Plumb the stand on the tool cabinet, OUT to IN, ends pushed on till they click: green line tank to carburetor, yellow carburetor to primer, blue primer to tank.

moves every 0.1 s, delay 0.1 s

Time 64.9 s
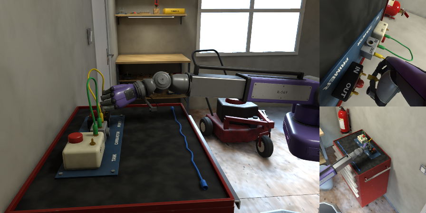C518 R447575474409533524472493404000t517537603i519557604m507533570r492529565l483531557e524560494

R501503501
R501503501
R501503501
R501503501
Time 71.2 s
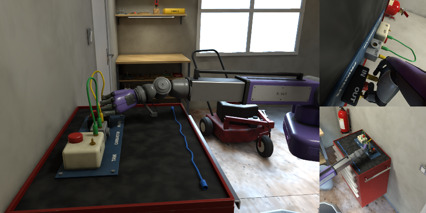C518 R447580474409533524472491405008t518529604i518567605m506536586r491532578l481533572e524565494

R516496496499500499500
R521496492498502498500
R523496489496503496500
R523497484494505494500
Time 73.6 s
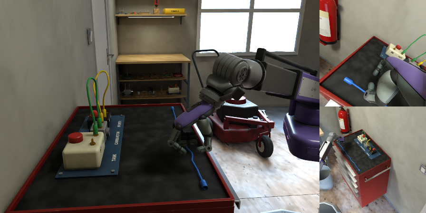C518 R519582397509597478401507492008t518529604i518567605m506536586r491532579l481533571e560539431

R510505490495504495500
R504503496
hold
hold
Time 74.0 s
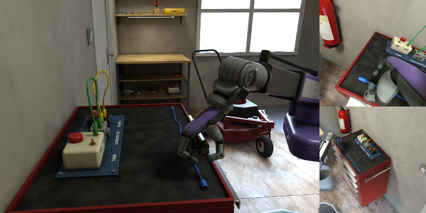C518 R524584391515594469401516499008t518529604i518567605m506536586r491532579l481533571e562540428

hold
hold
R500505498
R500510494501501500500
R499515490
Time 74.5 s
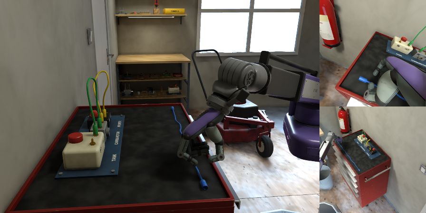C518 R524585391515594469401516499008t518529604i518567605m506536586r491532579l481533571e562541427

R499518489502501500500
R500518490
R501515493
R502510497
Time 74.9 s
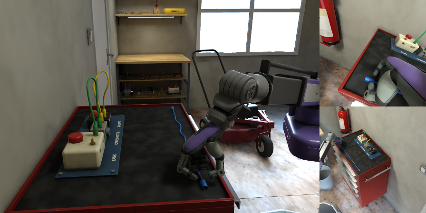C518 R523592386515595471401516501008t518529604i518567605m506536586r491532579l481533571e561546422

R502507499t500501500i500498500
R501505500t500505500i501495499
R500503501
R500503501i501496499
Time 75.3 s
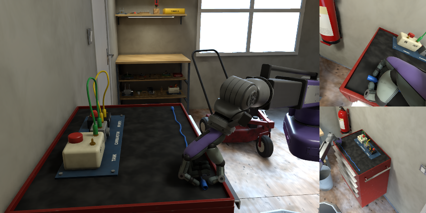C518 R524595385515595471401516501003t518531604i518563604m506536586r491532579l481533571e561549421

Ri500496500
R501502501t500502500i500496500
R501502501t499502500i500496500
Rt499500500i500500501
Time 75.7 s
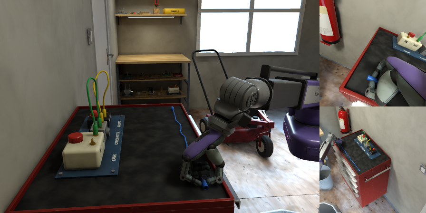C518 R524595385515595471401516501000t518534604i519558603m506536586r491532579l481533571e561550421

Rt501504497i501496498m500499498r500499497l501499498
Rt501510494i501492495m500498496r500499496l502499496
Rt501512493i502490493m500498496r500499496
Ri502490494m500498496r500499496l502500496
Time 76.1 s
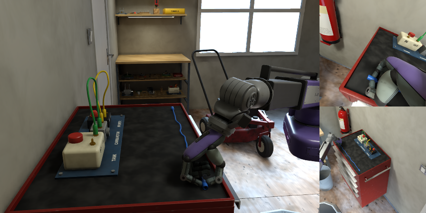C518 R524595385515595471401516501000t518536604i519557603m507535584r492531576l482532568e561550421

R499497501t501513493i502489494m500498496r500499496l502499496
R498492501m500499496r500499496l501499496
R493482502500499502500t500509495i501492496m500499496r500499496l501499496
R487472504500497504500t500505496i499495498m500499496r500499496l501500496
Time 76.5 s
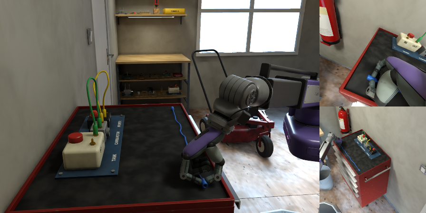C518 R523593385515595471401516501000t518536604i521557603m507533579r492530572l483531563e561549421

R479465506501493508500m500499496r500499496l501500496
R472463508503490512500t501505496m500499496r500499496
R466465510506486516500i501493496m500500496r500500496l500500498
R464470512508483518500t501506496i502492495r500500496l500501498
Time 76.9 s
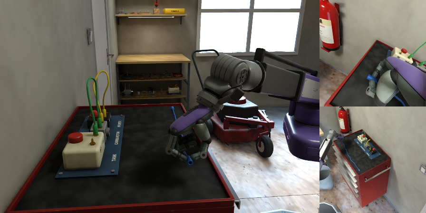C518 R513579388505597476401503489000t518537604i519558604m507532574r492528567l483530558e556539423

R467476511511481520500t500508495i502491494m500500497
R470482511512481521500t500509494i502489493m500501498r500500497
R474487510513482521500t500510493i502488492
R477490511514483521500t500512493
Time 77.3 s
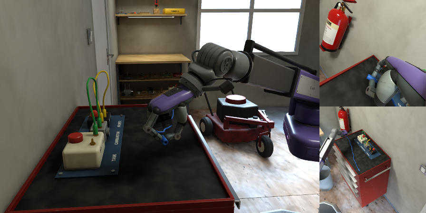C518 R498569393482598490410480461000t519537604i522557604m507532570r492529564l483531556e550533427

R480493511516484521500
R483495510517484521500i501488492
R486496510517486521500
R488498510518487521500
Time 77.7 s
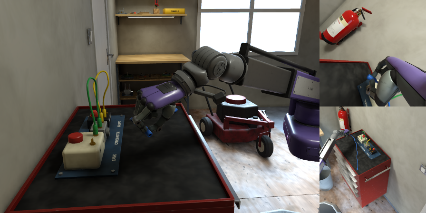C518 R488566397454589505431468436000t518537604i519557603m507533570r492529564l483531556e548535431

R490500511519488522500
R490501511519489521500
R488502511520490521500
R484503511520491521500t501510493i502490494m500500499
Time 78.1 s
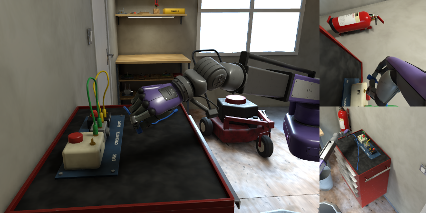C518 R482564402428567517453471417000t518537604i519557603m507533570r492529564l483531556e549542434

R476504511520492520500t501506495i501493496
R468504511520494519500t501507495
R461505510516495515500t500504497i500495497
R458507510512497511500t500505496i502493496
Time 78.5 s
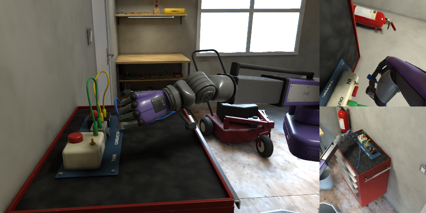C518 R470565406411538524469486406000t519537604i519558604m507533570r492529564l483531556e544550436

R462508509508498507500t499504497i501494496
R470509507t500505496i502493495
R481507504501500501500t499504497i501493496
R491505502i501494496
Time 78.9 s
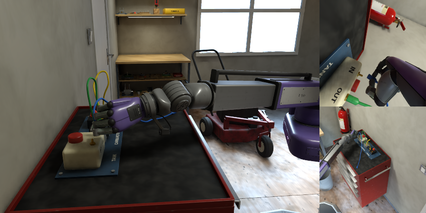C518 R455568409407528525472493404000t519537604i520558604m507533570r492529564l483531556e531555438

R498503501
hold
hold
hold
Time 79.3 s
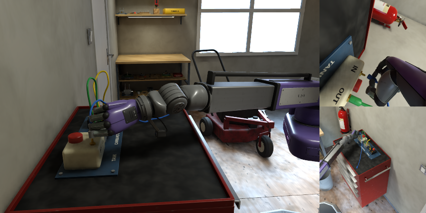C518 R454569410407528525472493404000t519537604i519558604m507533570r492529564l483531556e528557438

hold
R501501500502500504500t499505497i501492496
R501503501504500507500t500506496i502491495
R501504501506500508500t500507496
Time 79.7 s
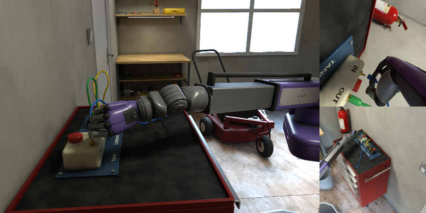C518 R454569409406524525472494404000t519537604i519558604m507533570r492529564l483531556e528558438

R501504501505499508500
R501504500503500505500
R501504501501500502500
R501503501
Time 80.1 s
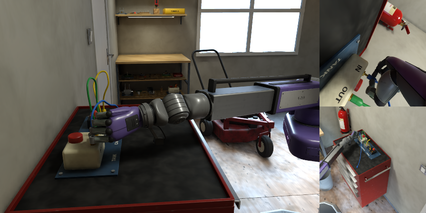C518 R453571409405515526473497404000t519537604i520558604m507533570r492529564l483531556e530563437

R501503501
Rt500508495i501490494
Rt501510494i502488492
Rt501512493i503487491
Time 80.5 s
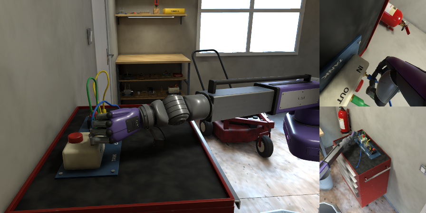C518 R454571410404514526473497404000t518537604i519557604m507533570r492529564l483531556e530564437

Rt501514491i503486490
Rt502515490i504485489
Rt502517488i504483487
hold
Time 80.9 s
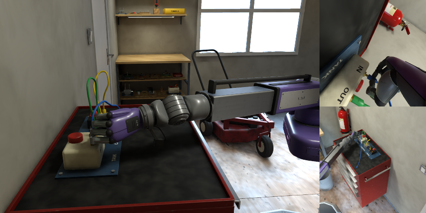C518 R454571410405514526473497404000t518537604i519556603m507533570r492529564l483531556e530564437

Ri504484488
hold
R500503501501500500500
R500504500
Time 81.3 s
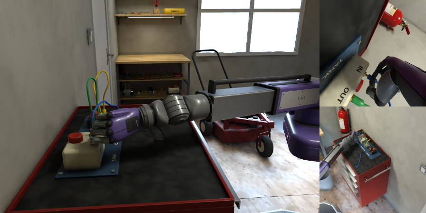C518 R454571410404514526473497404000t518537604i519556603m507533570r492529564l483531556e530564437

R500506500501500500500
R500506500502500500500
R500507501
R500508501
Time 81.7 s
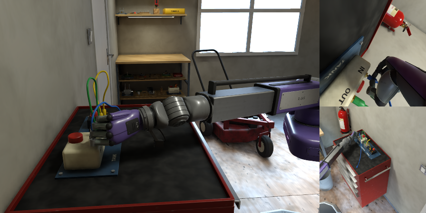C518 R454572409404514526474500404000t518537604i519556603m507533570r492529564l483531556e529564437

R499508501
R499509501
R499509501
hold
